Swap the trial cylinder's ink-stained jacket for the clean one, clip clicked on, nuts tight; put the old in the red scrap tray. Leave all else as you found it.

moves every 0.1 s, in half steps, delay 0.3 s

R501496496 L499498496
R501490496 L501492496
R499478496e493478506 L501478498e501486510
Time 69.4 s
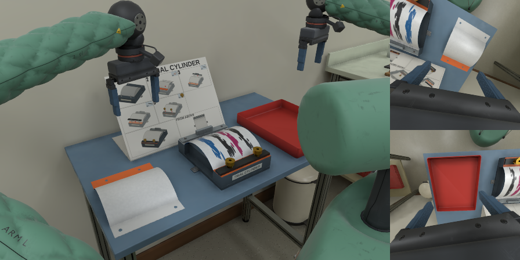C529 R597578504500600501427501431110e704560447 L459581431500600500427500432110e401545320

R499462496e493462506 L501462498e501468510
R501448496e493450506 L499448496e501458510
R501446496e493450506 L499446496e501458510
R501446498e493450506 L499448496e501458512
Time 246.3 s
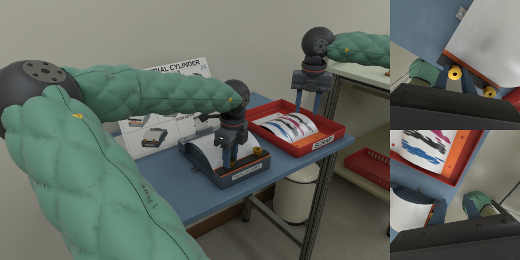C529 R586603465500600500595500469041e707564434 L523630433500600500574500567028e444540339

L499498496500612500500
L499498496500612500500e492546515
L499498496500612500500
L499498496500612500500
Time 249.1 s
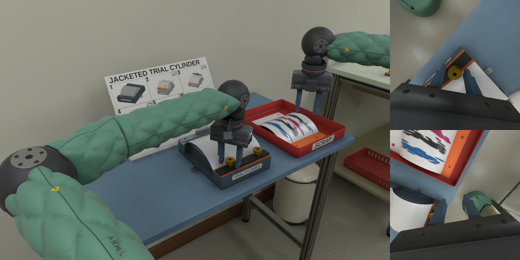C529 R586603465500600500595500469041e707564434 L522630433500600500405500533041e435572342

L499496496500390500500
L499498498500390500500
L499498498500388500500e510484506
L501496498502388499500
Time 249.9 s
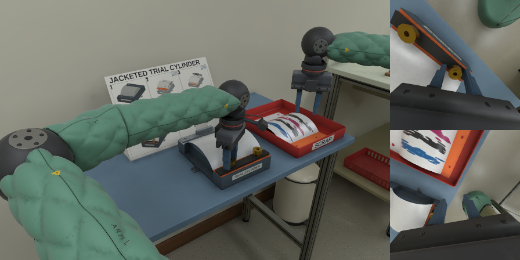C529 R586603465500600500595500469041e707564434 L523630433500600500472500404041e436563341

L501498496500390500500e512482505
L499496496500390500500
L499496496500390500500
L499498498500390500500e516476506
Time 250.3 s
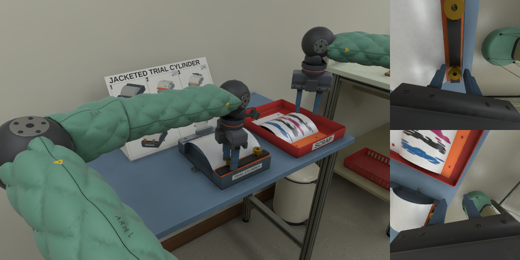C529 R586603465500600500595500469041e707564434 L523630433500600500551500414041e438557341

L499496498502388499500
L501496498501390502500
L499496496500390500500
L499498498500388500500e521470507
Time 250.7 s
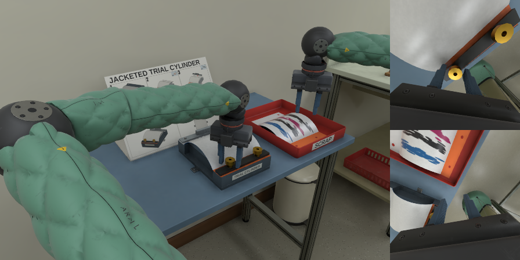C529 R586603465500600500595500469041e707564434 L523630433500600500598500478041e440550340

L499496498500388500500
L501496498500390500500
L499496496500390500500
L499496496500392500500e529466507
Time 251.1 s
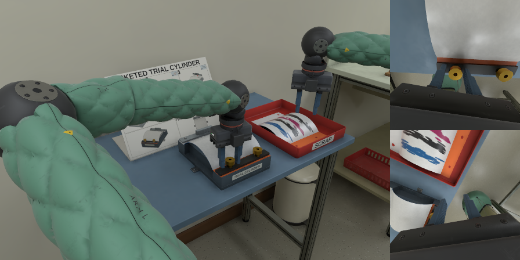C529 R586603465500600500595500469041e707564434 L523630433500600500583500556041e443542340

L499496496501388502500
L501496498501390502500
L501496498500388500500
L499498498500396500474
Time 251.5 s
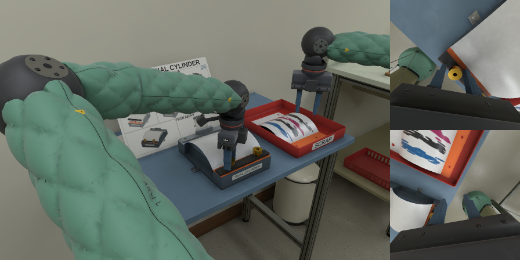C529 R586603465500600500595500469041e707564434 L522630433500600500516500599041e448532339

L499498496500440500500
L499496496500492500500
L497496497500548500500
L499496496500588500500
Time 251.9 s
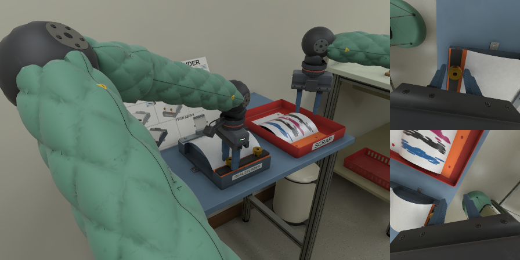C529 R586603465500600500595500469041e707564434 L523630433500600500451500587031e454524338

L499496496499606498500e473556514
L499496496499612498500
L499496496500614500500
L499496496500610500500
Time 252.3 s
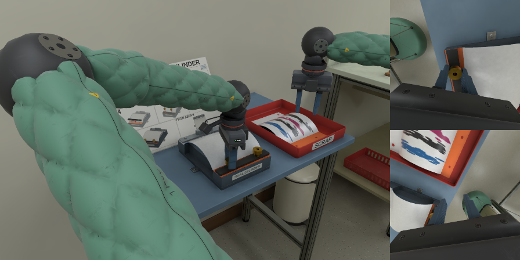C529 R586603465500600500595500469041e707564434 L523630433500600500501500600029e450531339

L499496496500612500500
L499496496500612500500e485550514
L499496498500612500500
L499496498500612500500
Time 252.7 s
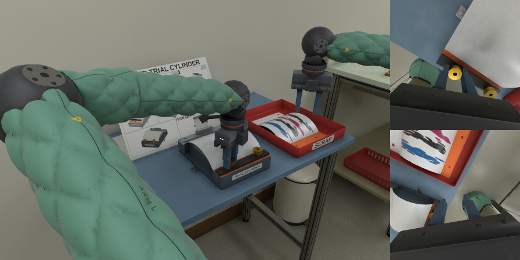C529 R586603465500600500595500469041e707564434 L523630433500600500574500567029e444541339

L499496498499614498500e489546513
L499496496499612498500
L499496496500612500500
L499496496500612500500
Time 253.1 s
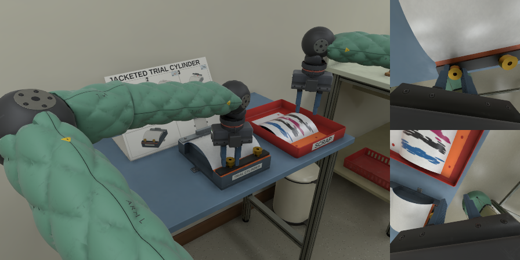C529 R586603465500600500595500469041e707564434 L523630433500600500600500492029e440549340

L499496498500610500500e495540512
L499496498499610498500
L499496498499612498500
L499496496500610500500e499534511
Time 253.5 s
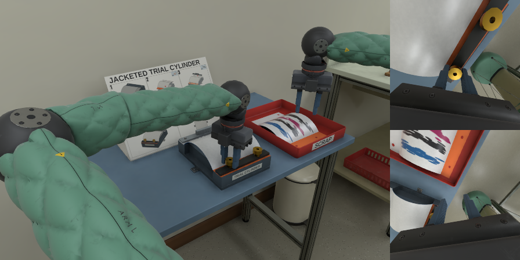C529 R586603465500600500595500469041e707564434 L523630433499600500562500422028e438556341

L499496496500612500500
L499496496500610500500
L499496496500612500500e501528510
L499496496500610500500
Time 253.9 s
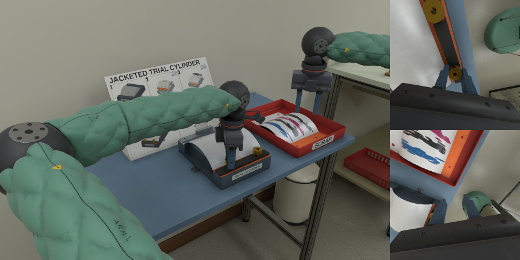C529 R586603465500600500595500469041e707564434 L523630433500600500486500401028e436562341

L499496496500612500500
L499496496500612500500
L499496496500612500500e503526510
L499496496500610500500
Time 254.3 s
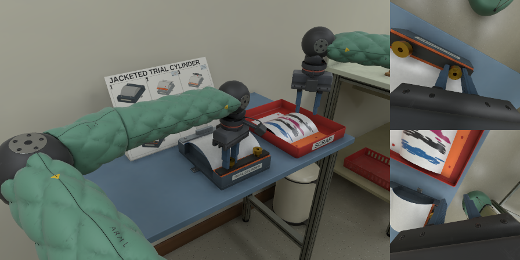C529 R586603465500600500595500469041e707564434 L523630433500600500418500443028e435567342

L499496496500612500500
L499496496500606500500
L499496496500566500500
L499496496500524500500
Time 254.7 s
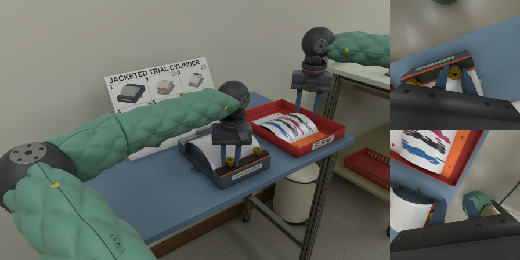C529 R586603465500600500595500469041e707564434 L523630433500600500402500521028e434572342

hold
hold
L499496496500494500513
L499496496500480500500e508496508
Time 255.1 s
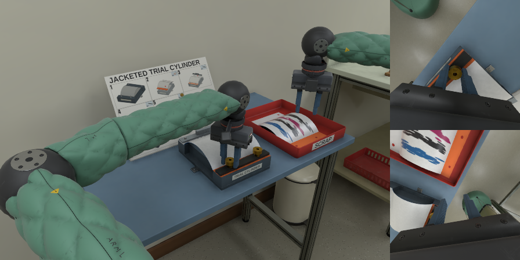C529 R586603465500600500595500469041e707564434 L523630433500600500413500549028e434574342

L499496496500444500500
L501496498500410500500
L501498498500394500500
L501498498500390500500e510484508
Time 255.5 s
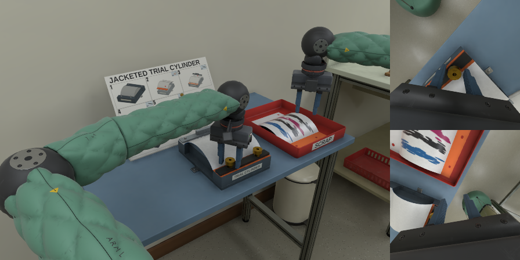C529 R585603465500600500595500469041e707564434 L522630433500600500405500531041e434572342

L501496498500390500500
L499494498500390500500
L499498496500388500500
L499498496500390500500e510484506
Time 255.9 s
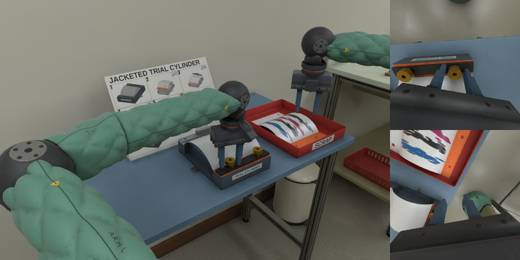C529 R586603465500600500595500469041e707564434 L523630433500600500411500455041e435568342

L499496496500390500500
L499496498502390499500
L499496498502390499500e510484506
L499496496500390500500
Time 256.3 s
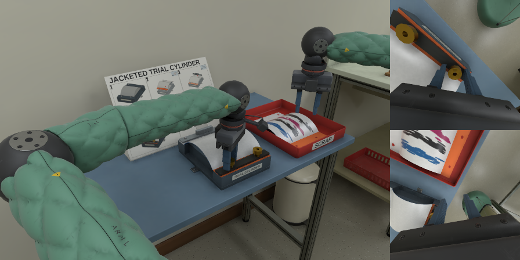C529 R586603465500600500595500469041e707564434 L523630433500600500472499404041e436563341

L501496496500390500500e514478507
L501498498500390500500
L499496498500390500500
L499496496500390500500e514476507
